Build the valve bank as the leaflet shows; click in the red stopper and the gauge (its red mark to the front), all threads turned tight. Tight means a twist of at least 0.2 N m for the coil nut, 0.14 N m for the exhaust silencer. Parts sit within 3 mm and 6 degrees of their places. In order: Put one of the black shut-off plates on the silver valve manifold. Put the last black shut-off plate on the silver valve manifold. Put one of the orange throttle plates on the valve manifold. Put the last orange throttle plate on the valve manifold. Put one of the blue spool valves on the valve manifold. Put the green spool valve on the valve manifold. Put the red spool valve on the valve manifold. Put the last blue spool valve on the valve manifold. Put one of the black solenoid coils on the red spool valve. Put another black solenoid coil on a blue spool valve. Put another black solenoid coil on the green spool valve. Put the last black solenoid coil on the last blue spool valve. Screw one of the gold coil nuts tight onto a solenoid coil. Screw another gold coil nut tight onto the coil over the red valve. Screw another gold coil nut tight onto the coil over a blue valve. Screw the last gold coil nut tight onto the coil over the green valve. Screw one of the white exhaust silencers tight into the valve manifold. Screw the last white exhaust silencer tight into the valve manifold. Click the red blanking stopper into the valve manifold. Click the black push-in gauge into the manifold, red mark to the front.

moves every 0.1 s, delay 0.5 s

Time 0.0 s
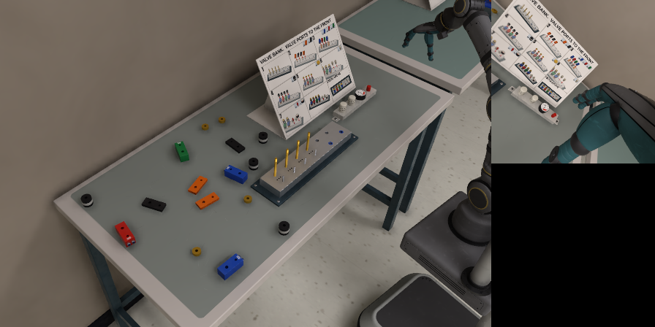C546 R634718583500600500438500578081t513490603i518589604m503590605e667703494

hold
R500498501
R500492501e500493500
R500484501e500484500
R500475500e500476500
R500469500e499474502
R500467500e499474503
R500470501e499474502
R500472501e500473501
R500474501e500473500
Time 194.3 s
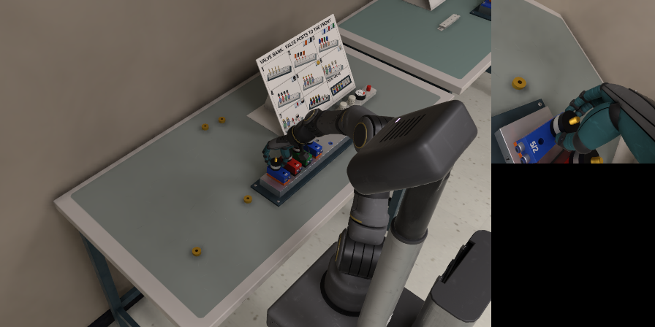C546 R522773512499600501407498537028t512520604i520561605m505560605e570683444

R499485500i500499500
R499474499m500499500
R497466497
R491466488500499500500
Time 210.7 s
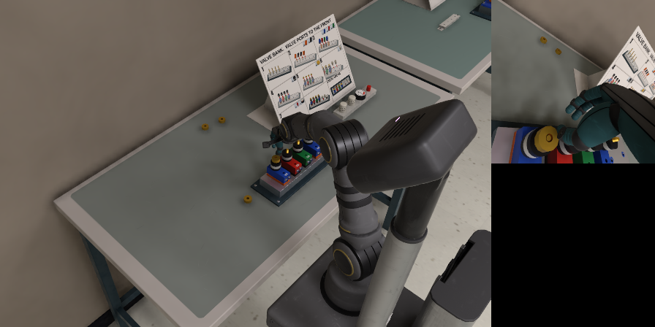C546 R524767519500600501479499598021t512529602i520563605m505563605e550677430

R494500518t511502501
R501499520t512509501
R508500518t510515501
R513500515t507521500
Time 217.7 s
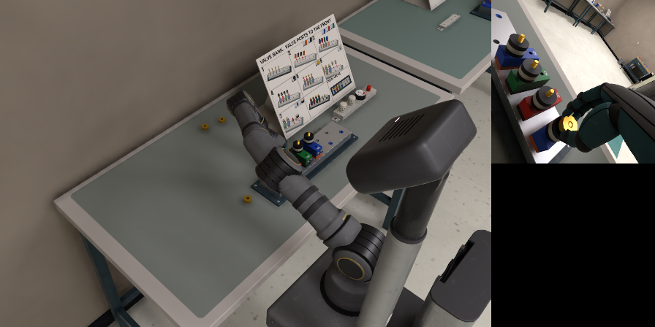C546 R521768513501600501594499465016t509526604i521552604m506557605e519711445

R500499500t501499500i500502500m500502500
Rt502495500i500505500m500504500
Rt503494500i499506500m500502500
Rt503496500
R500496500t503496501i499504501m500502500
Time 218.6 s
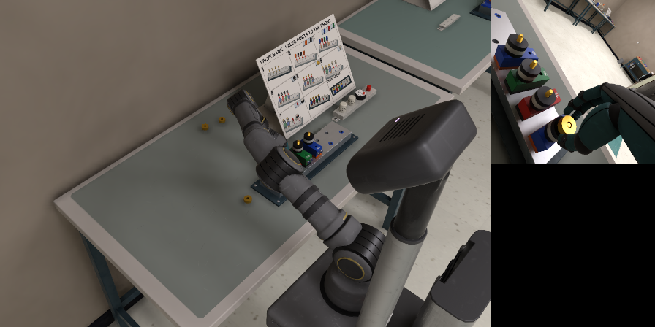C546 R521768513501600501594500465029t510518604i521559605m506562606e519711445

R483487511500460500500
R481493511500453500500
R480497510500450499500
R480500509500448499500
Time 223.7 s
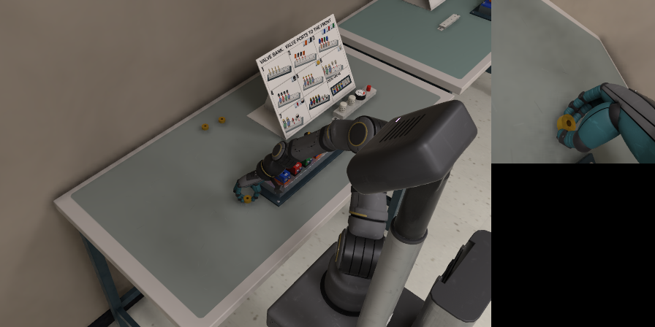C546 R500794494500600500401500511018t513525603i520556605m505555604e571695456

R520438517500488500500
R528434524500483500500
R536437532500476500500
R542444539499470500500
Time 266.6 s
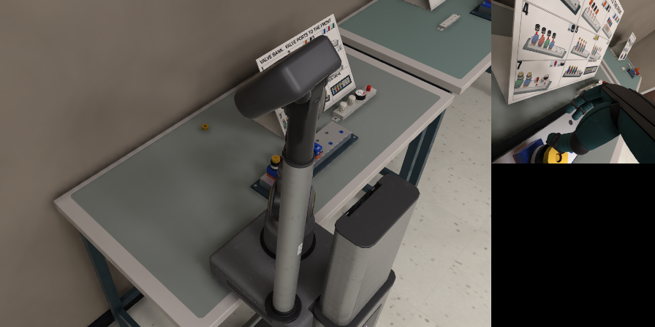C546 R553767551500600500537500593033t521518604i520563605m505563605e533674464

R486502495t501481503
Rt505481503
Rt509488502
Rt509494501
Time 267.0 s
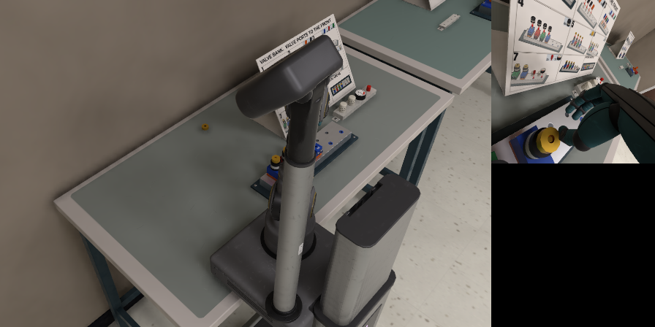C546 R554767546500600500537500593022t510529602i520563605m505563605e532673460

Rt505504500
Rt502507500
Rt500508500
R499500502
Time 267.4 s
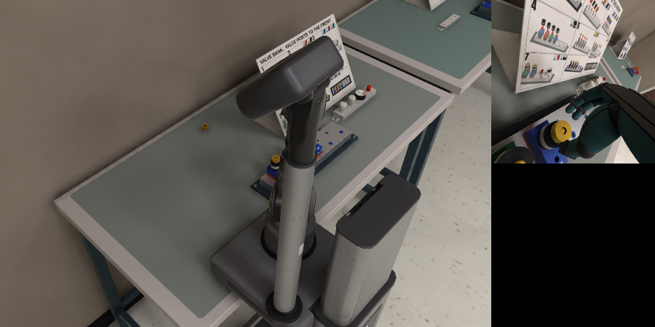C546 R550768544500600500537500593041t507510604i520563605m505563605e531672459

R495500506t500506499
R493500511t500506499
R494500517t501507499
R499500519t501509499
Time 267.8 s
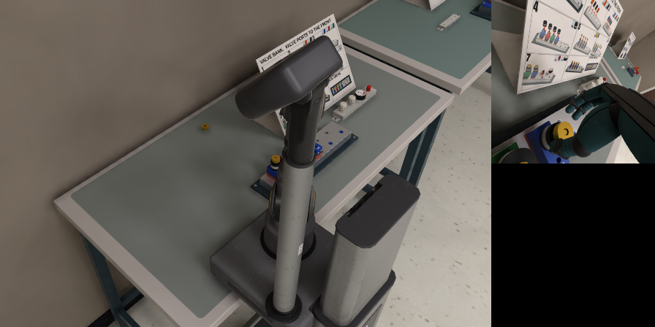C546 R550768544500600500537500593040t513511605i520563605m505563605e531672459

R507500518t501510499
R514500513t499511499
R518500506t498509499
R520500498t496505499
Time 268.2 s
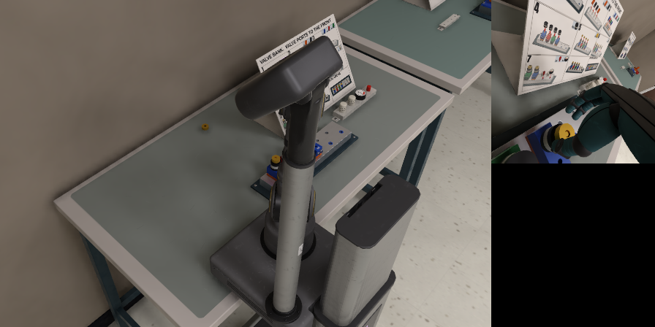C546 R549768546500600500537500593040t512510605i520563605m505563605e530673461

R517500490t497500500
R512500483t498498500
R502500479t500495501
R492500480t500495501
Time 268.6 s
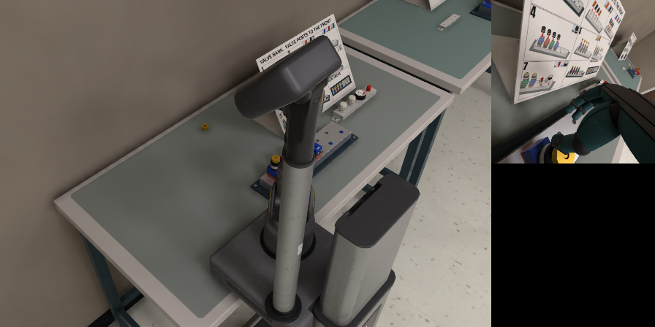C546 R550768551500600500537500593032t516519604i520563605m505563605e532674464

R483500488t501496501
R479500498t501496501
R479500508
R483500514t504498500
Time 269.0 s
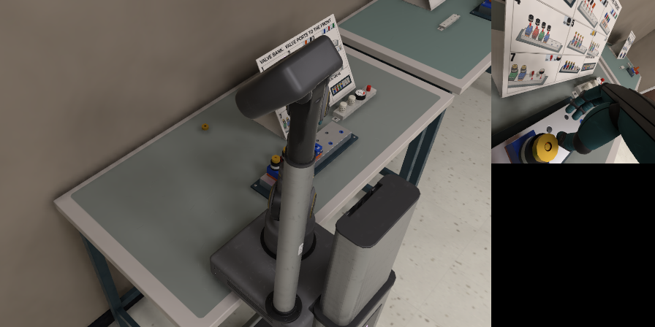C546 R556768548500600500537500593030t512521604i520563605m505563605e533673461

R490500519t505501500
R498500520t505505500
R507500519t504507499
R514500514t502509499
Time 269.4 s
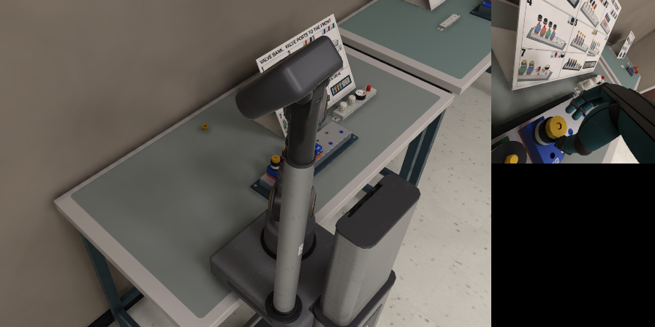C546 R551768544500600500537500593036t509514605i520563605m505563605e531672459

R519500507t499509499
R520500499t497505499
R519500489t495502500
R513500482t495499500
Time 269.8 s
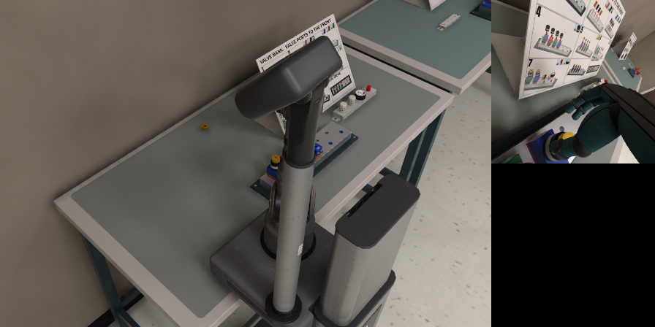C546 R548768549500600500537500593041t515509605i520563605m505563605e531674463

R503500478t496497501
R491500479t497496501
R482500488t500496501
R478500498t501497500
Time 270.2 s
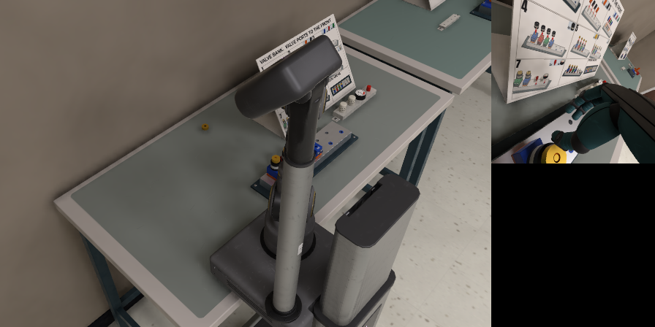C546 R554768551500600500537500593030t516521604i520563605m505563605e533674464

R480500508
R484500515t504499500
R491500519
R498500521t506505500
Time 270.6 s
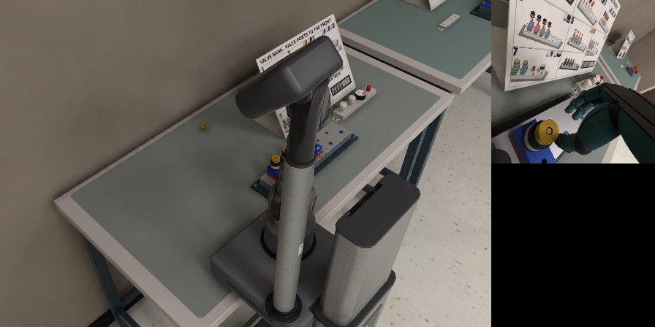C546 R555768544500600500537500593033t511518604i520563605m505563605e532672459

R507500520t505508500
R514500514t502509500
R518500506t499506500
R520500498
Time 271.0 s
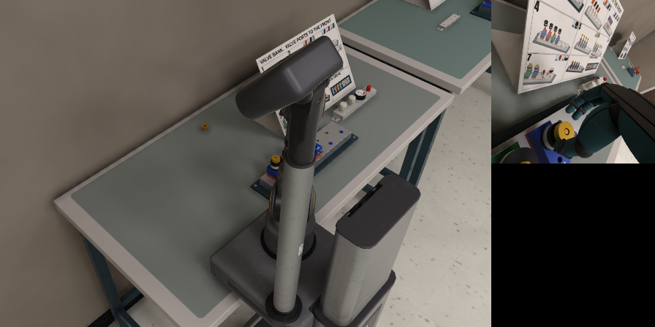C546 R549768546500600500537500593041t509510604i520563605m505563605e530673461

R518500489t495501499
R513500482
R502501477t496496500
R491500478t498496500
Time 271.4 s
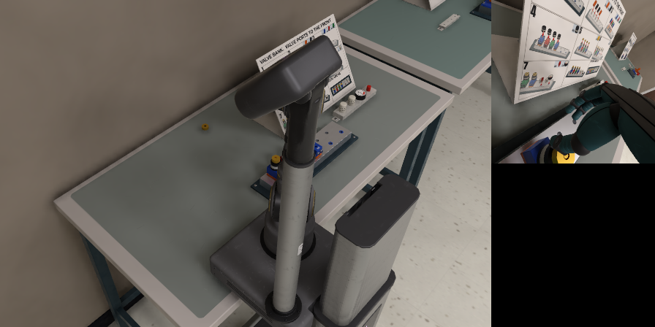C546 R551768551500600500537500593035t517516605i520563605m505563605e532674465

R480500483t499496501
R477500490t500497501
R482500495
Rt501500500
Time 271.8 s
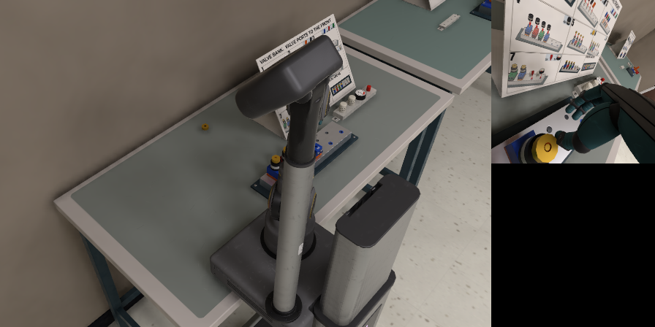C546 R556768548500600500537500593030t513520604i520563605m505563605e534673462

hold
hold
hold
hold
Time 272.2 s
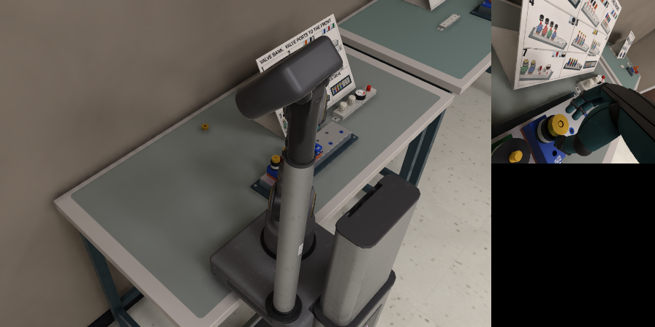C546 R551768542500600500537500593035t512515605i520563605m505563605e530672457

R498500501500501500500t500501500i500498500m500499500
R497500502t500507500i500493500m500493500
R497500502500502500500t500511500i500488500m500488500
R498500501500502500500t501509499i499496499m500496499
R499500500500502500500t500499500i500498500m500499500
R499500500500502500500t501504499i500497500m500497499
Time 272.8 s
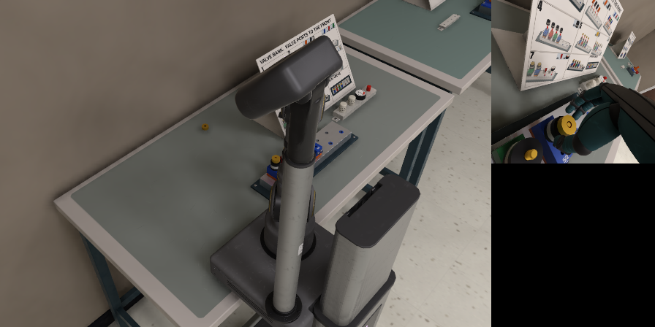C546 R549768542500600500537500593035t512516604i520563605m505563605e530672457

R500500501500502500500t502516495i499490498m500489497
R500500501500504500500t504529489i498484495m500483494
R500500501499515500500t504530487i497486494m499483492
R500500501500527500500t503525491i498490496m499486494
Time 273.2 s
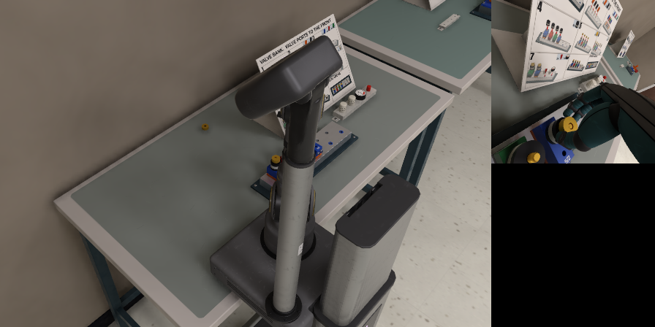C546 R548768542499600500539500592021t512522605i520555605m505557606e530672457

R501500500500537500500t503526489m499485493
R503499499500541499500t499523490i499491497m500483492
R503499498500542499500t499522490i499492497
R503499498500542499500t498520492i499493498m499483493
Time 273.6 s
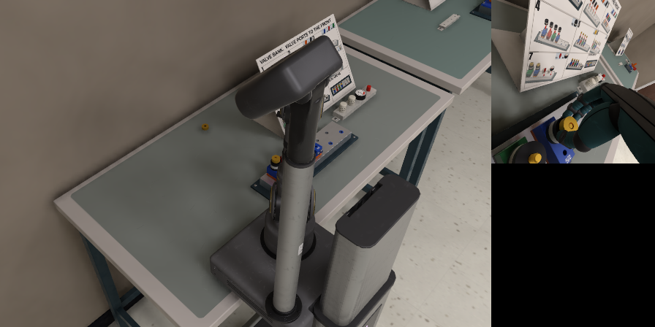C546 R548768542499600500542500591017t513524604i520550605m506555606e529672458

R502499497500542500500t498518493i499495498m499486495
R502500497500542500500t497516494i499497498m499487495e495510524
R501500497499542500500t497514495i499498499m499488495
R502500497499542500500t499511496i499499499m499488495
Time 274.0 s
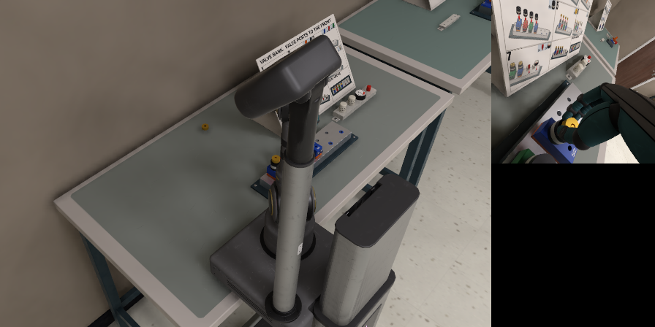C546 R548768543499600500573500568012t515528603i520548604m506556605e526673462

R502500496499542500500t501510496i499501500m499489495
R502500495499541500500t503510497
R501500495499534500500t504514495i499500500m499484493
R500500494499525500500t506519493i499497499m498481492
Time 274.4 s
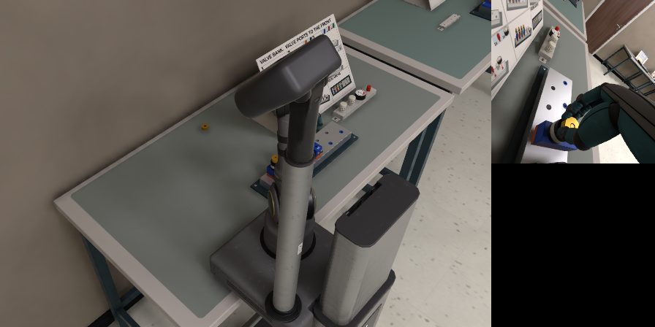C546 R548768543500600501596500528013t512527604i520547604m506558606e524676470

R500499494499519501500t507521492m498480491
R499499494499516501500t507523491i499497499m498479491
R498499493499515501500i498495498m499483494
R498499493499515500500t501518492
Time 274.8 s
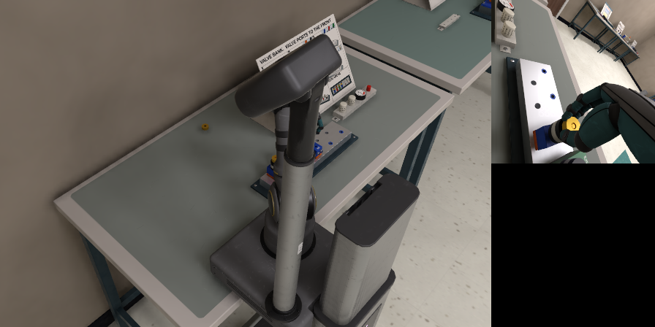C546 R549768544500600501598500483013t509527603i520547603m506558606e522681478

R498499493499515500500t501516493i499497498m498484494
R499498498500498500500t501515494i499497499
hold
R498499497t501515494
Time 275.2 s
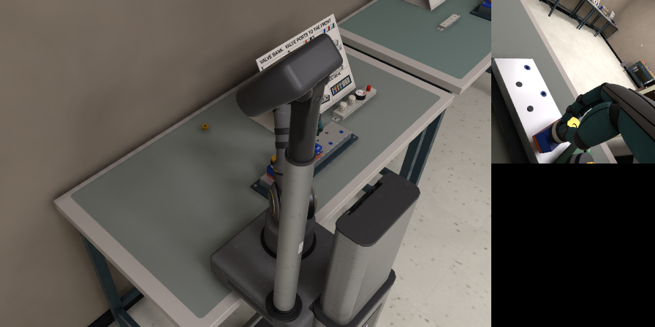C546 R549768544500600501592500462007t514531602i519544603m507557606e522684482

R498499497t501516493i500497498m498483494
hold
Rt500513495i500498499m499487496
Rt500504499i500500501m500496499
